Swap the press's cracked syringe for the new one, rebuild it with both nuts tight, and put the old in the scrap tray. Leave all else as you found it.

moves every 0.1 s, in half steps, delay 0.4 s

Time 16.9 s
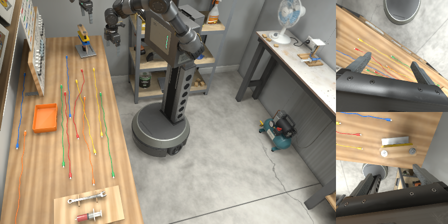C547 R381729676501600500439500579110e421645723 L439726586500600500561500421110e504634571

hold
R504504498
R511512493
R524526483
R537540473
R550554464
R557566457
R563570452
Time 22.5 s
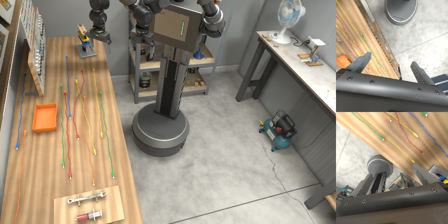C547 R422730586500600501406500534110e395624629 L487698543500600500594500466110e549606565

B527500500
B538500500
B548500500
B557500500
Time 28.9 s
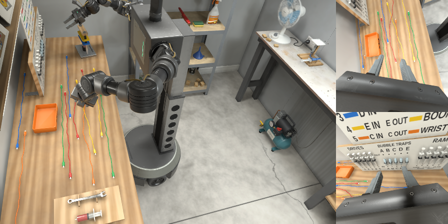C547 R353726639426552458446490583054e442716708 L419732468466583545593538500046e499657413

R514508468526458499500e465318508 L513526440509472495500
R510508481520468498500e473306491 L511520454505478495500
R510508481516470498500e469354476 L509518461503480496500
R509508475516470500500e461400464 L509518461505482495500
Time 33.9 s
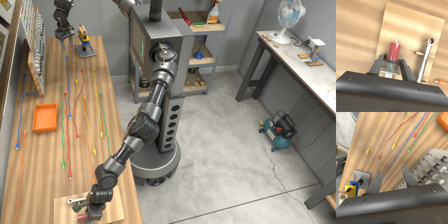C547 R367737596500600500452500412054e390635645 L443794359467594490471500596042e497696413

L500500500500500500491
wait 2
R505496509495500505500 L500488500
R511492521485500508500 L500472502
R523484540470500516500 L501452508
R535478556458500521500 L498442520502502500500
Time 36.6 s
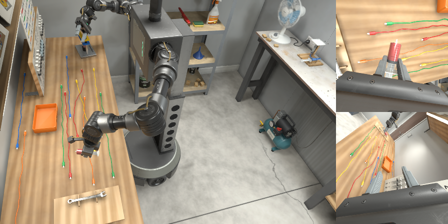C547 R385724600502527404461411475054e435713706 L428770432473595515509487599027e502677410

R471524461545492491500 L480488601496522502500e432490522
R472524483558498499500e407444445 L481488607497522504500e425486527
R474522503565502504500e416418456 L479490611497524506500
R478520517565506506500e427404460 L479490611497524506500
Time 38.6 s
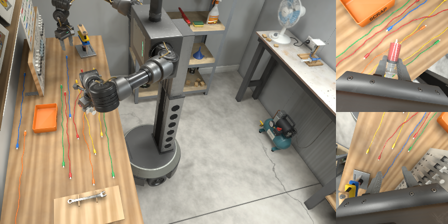C547 R367737596500600500452500412054e383658653 L415765496471594519555500584027e457674431

L502500500
hold
hold
R505496493
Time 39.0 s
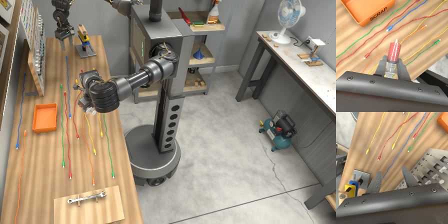C547 R367737596500600500452500412054e383658653 L415765496471594519555500584027e457674431

R512492484498500502500e501484490
R522484467498498502500e503462477
R533480454e506444463
R540476447e506440453
R540476447e508442453
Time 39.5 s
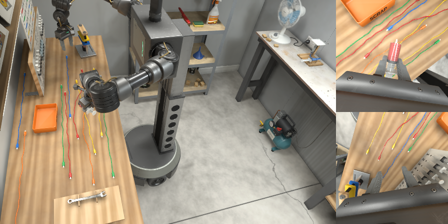C547 R368736595500600500452500412054e383657652 L415765496471594519555500584027e457674431

R530482462e509456459
R518490480502502498500e507470471
R507496493e504484485
hold
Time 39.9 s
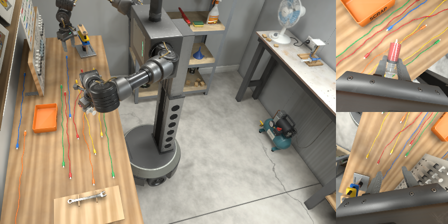C547 R375732586499600499453499412054e384645643 L415765496471594519555500584027e457674431

hold
hold
hold
hold
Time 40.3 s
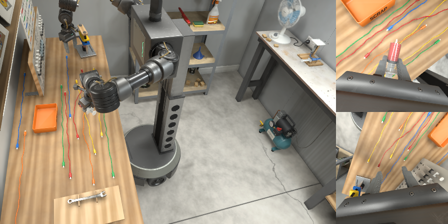C547 R378730582500600500452500412054e385641639 L415765496471594519555500584027e457674431

hold
R500500502
hold
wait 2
B496500496
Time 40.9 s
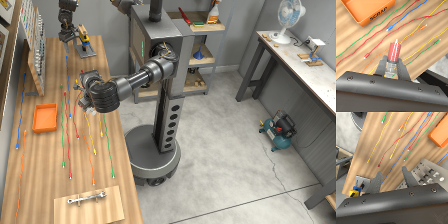C547 R378730582500600500452500412054e385641639 L415765496471594519555500584027e457674431

B486500487
B471501474
R509496507 B457501462
R513494510 L509492509 B446502453
R515494510 L511492509498500502500 B440503448
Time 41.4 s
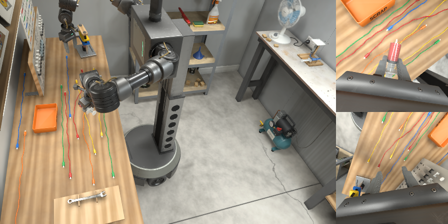C547 R379731583500600500452500412054e388641642 L415765496472594520555499583027e458674433

B439503446
B443502452
B453502460
B466501470
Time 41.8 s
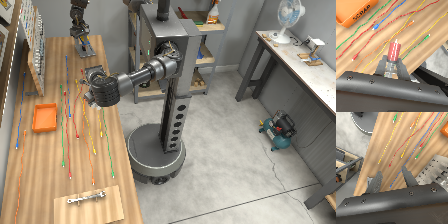C547 R398731604500600500442500418054e418641663 L425765514474594523564499576027e460674447

B482501484
R492502497 L496504497 B498500491
R489504495 B515500482
R490504497 L492504497 B530499464
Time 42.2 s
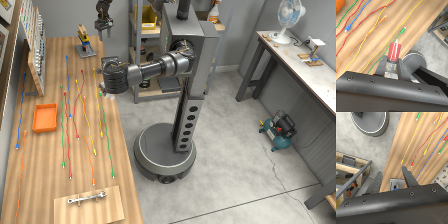C547 R426730625500600500432500427054e449641680 L440765533476594525574500567027e464674460

B543498447
L491502509 B552497435
R495504511 B556497432
B554497435
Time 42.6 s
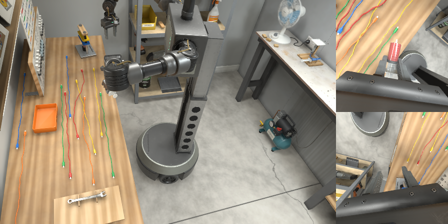C547 R427730630499600500429500430054e450641685 L437765537478594527577500564027e454674464

B547498443
B536499455
L507496495 B521499474
R509494495
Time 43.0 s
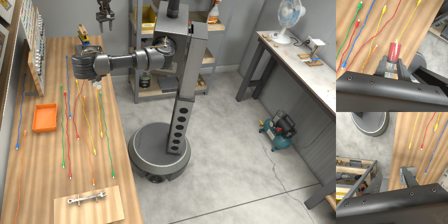C547 R416731653500600500417500444054e449641702 L409765560483594530587500549027e412674485

R507496493 L507494493
L505496493
hold
hold
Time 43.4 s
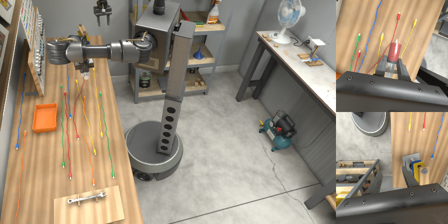C547 R411731667501600500411500454054e451641711 L394766575487594531592500539027e393674498

R497502504
hold
hold
hold
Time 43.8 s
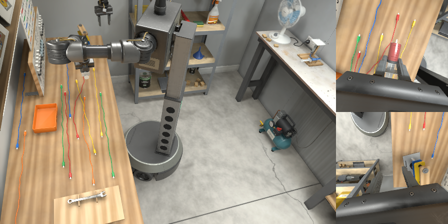C547 R412730666500600500412500453054e450641710 L395765574486594532592500539027e394674497

hold
R488502503
R475506509
R453510514
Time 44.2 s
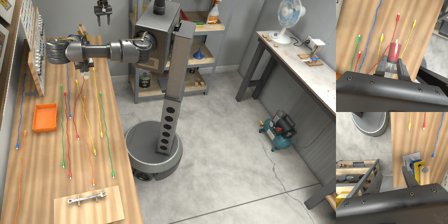C547 R412731666500600500412500453054e450641710 L395765574487594532592500539027e394674497

R434514518
R416516520500498500500
R404520524
R398520526
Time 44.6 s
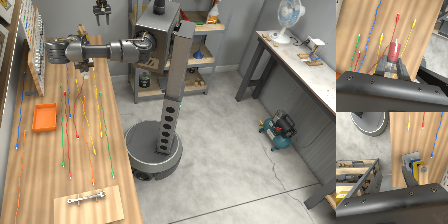C547 R409731667500600500412500453054e448643709 L395765574487594532592500539027e394674497

R399520528e450520439
R408518525500498502500
R420514522
R441512515
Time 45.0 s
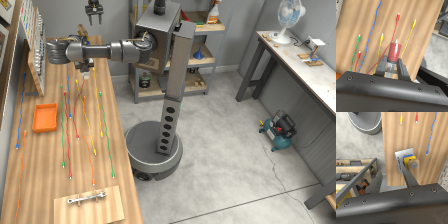C547 R391735671501600500412501452054e439647700 L395765574486594532592500539027e394674497

R463508511
R482504504
hold
hold
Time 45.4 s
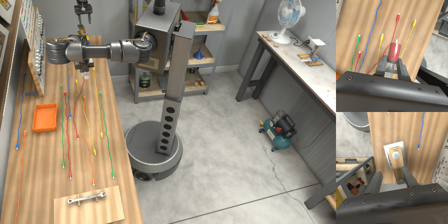C547 R375738676501600499412501452054e432651691 L395765574487594532592500539027e394674497

hold
hold
hold
hold
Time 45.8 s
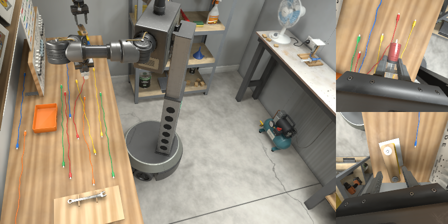C547 R370739677500600500413500452054e430653686 L395765574487594532592500539027e394674497

R500498500
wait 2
R500500500
hold
R500506500
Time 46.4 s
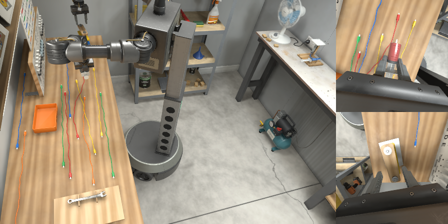C547 R370739677500600500412500452054e430653686 L395765574487594532592500539027e394674497

R500516500
R500532502
R500550502
R502558502
R500552500
R500540500
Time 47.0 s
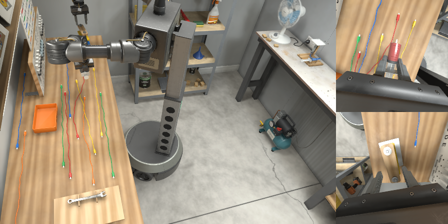C547 R369741677500600500413500452054e429655686 L395765574487594532592500539027e394674497

R502532500
R502520500
hold
R500502498
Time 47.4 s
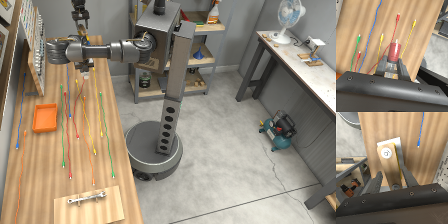C547 R369752677500600500412500452054e428662687 L395765574487594532592500539027e394674497

R500500500502500500474
hold
hold
hold
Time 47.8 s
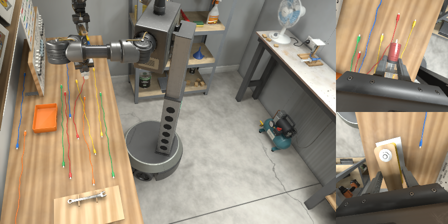C547 R370756677500600500412500452054e427664687 L395765574487594532592500539027e394674497

hold
hold
R500490500
R500482498
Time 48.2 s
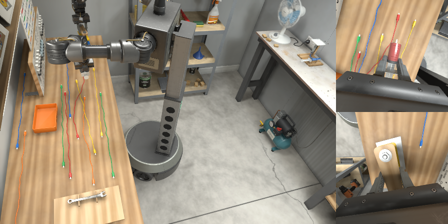C547 R370756677500600501412501452039e427664687 L395765574487594532592500539027e394674497

R501476492500508500500
R502472484500516502500
R505470473500526502500
R506472467498530502500
R505472461498532502500
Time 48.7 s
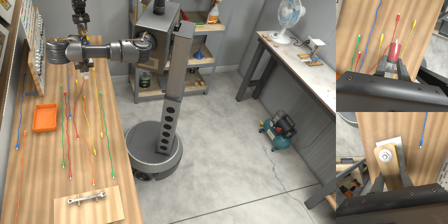C547 R370756677501600501412501452039e427664687 L394765574487594532592500539027e394674497

R506472465498532502500
R508472467500532502500
R510474469500530502500
R510458467500530500500
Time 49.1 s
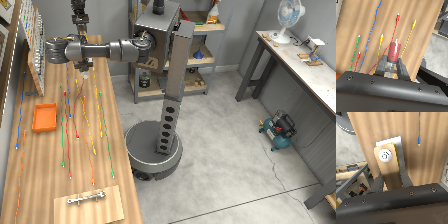C547 R370756673501600501405501469039e427664686 L394765575487594531592500539027e394674497

R510458467498530500500
R510464465498530500500
R512478464500532502500e495500491
R510480467500532500500e494494485
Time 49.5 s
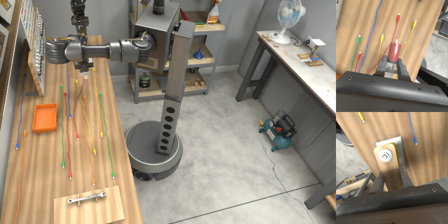C547 R371754666501600501400501496039e426665685 L394765575487594531592500539027e394674497

R510480469500530500500e496484484
R510478469498530502500e497484488
R511478471500528502500e497490488
R507482477500518502500e497496490
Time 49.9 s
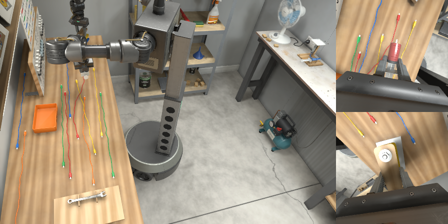C547 R372753659501600500402501519039e426666683 L394765574487594532592500539027e394674497

R507490487500508502500e495502491
R503494496e498502496
R504512500500502502515e497500494
hold
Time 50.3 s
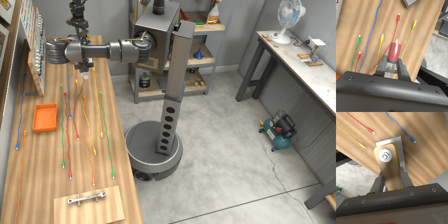C547 R373753654501600500408501538039e425666681 L394765574487594532592500539027e394674497

hold
hold
hold
hold
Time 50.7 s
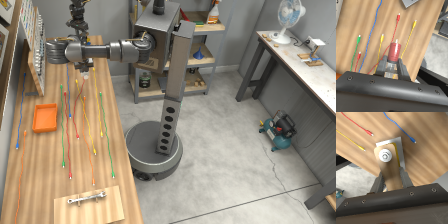C547 R373755654500600499408500539049e424666680 L395765574487594532592500539027e394674497

hold
hold
hold
hold
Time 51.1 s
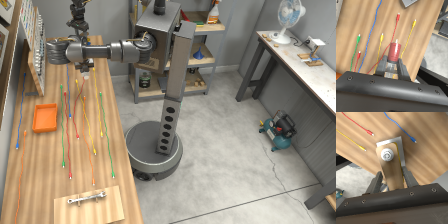C547 R373756654500600500408500540054e425666681 L395765574487594532592500539027e394674497

hold
R500502502
hold
hold
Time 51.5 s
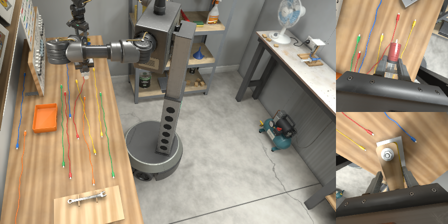C547 R373755654500600500408500540054e425666681 L395765574487594532592500539027e394674497

R500498500
hold
hold
R500486500
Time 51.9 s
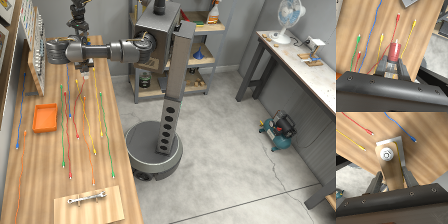C547 R373756654500600500408500540054e425667681 L395765574487594532592500539027e394674497

R500470500
R500448502e505454493
R500436502500506500470e507446491
R503444510500534500500e510452499
R508466517500566500500e512474513
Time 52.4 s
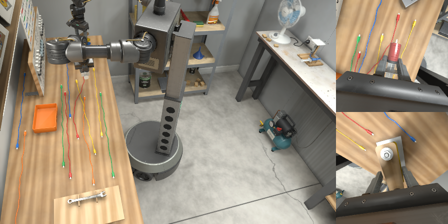C547 R373753654500600500408500540054e425665681 L395765574487594532592500539027e394674497

R509482527500588500500e512480519
R512486529500600500500e513486523
R514488529500606500500e513488525
R513488527498606500500e513494527
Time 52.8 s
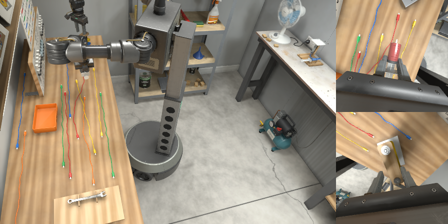C547 R374743655500600500416500554040e426657681 L395765574487594532592500539027e394674497

R513488527498604500500e513492525
R513488527500600500500e513498525
R511490521500580500500e509502521
R506494513500552500500e506506515
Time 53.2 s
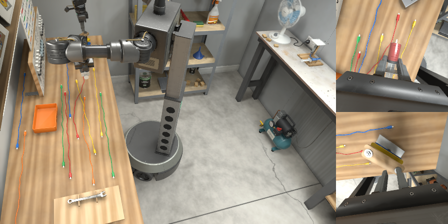C547 R376740662500600500480500598024e430653687 L395765574487594532592500539027e394674497

R503498506500526500500e503502506
hold
hold
R500498500
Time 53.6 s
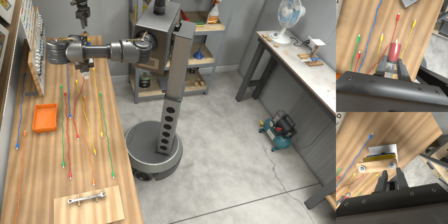C547 R378738666500600500533500595024e432653690 L395765574487594532592500539027e394674497

hold
hold
L502510498500502500500
L505526495500506500500
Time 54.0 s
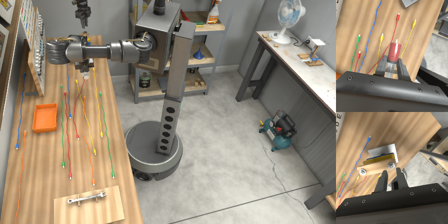C547 R378738666500600500539500592024e432653691 L395765574487594532592500539027e394674497

L511552493502510500500
L515572490502512500500
L516584486500514500500
L514580486500514500500
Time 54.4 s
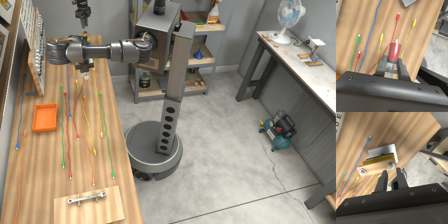C547 R378738666500600500539500592024e432653691 L395768574487594532593500537027e394676496

L511560489500510500500e507542493
L509538493500506502500
L504516498500504502500
L502506498
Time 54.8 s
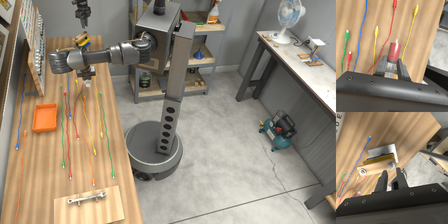C547 R378738666500600500539500592024e432653691 L398783571491594533596499528027e395689494

hold
hold
hold
hold
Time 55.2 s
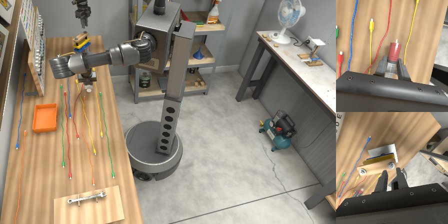C547 R378738666500600500539500592024e432653691 L399788571491594534597500525027e396693493

L500498502
L500498504
hold
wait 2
L502508498
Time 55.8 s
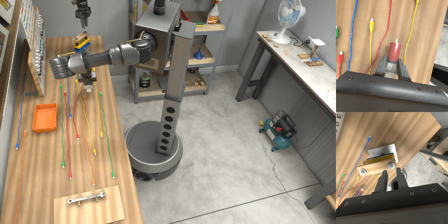C547 R378738666500600500539500592024e432653691 L399788571491594534597500525027e396693493

L502520498
L502532498
L500534500
L502528500
L500516500498500500513
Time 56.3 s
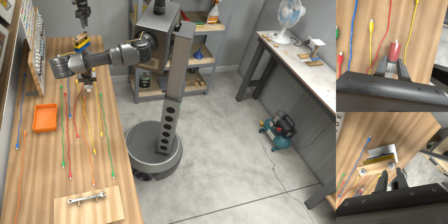C547 R378738666500600500539500592024e432653691 L399790571491594533597500525027e396694494

L500508500
hold
hold
hold
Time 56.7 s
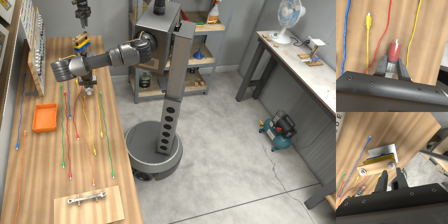C547 R378738666500600500539500592024e432653691 L399796570491594533597500525027e397699494

hold
R500508500
R498520500
R498534498
R496542498
R496536498500498500500
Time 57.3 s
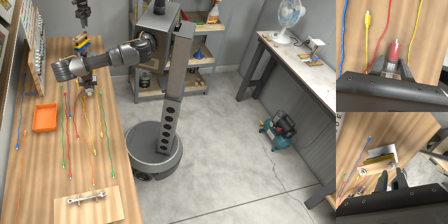C547 R378738666500600500539500592024e432654691 L399797570491594533597500525040e397699495

R500526500
R500512500
R502506500
hold
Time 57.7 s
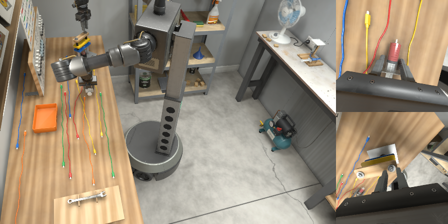C547 R377746666500600500539500592024e430659691 L399796571491594533597500525040e397699495

R500500500
hold
R500500500500500500483
hold
